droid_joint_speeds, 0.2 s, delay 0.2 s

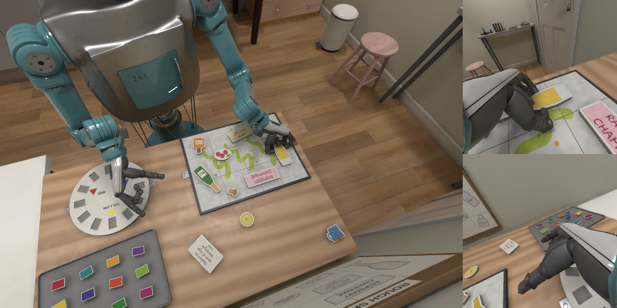R joints 10 13 -15 142 -11 -83 94, 492 -187 92, 62 51 -59, 58 -81 -9, 70, tips 15 -12 123, 15 104 124, 6 44 75. L joints 31 19 -26 111 -18 -100 106, 563 262 4, 49 -13 -86, -24 -97 1, 22, tips 16 -21 106, 17 -72 107, 6 -44 65. Torso joints 229. Base. Camera 755 -98 676, -37 27 -89, 56 83 2

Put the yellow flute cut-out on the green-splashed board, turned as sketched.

[0.67, -0.22, -0.64, -0.45, -0.34, -0.67, 0.69, 0.47, 0.000, 0.013, 0.004, 0.000, -0.012, 0.002, 0.000, 0.000, 0.000, 0.02, -0.01, 0.00, 0.00, 0.00, -0.02, -0.01, 0.73, -0.005, 0.011, 0.001, -0.001, -0.009, 0.001, 0.000, 0.000, 0.000, -0.001, 0.000, 0.000, 0.00]
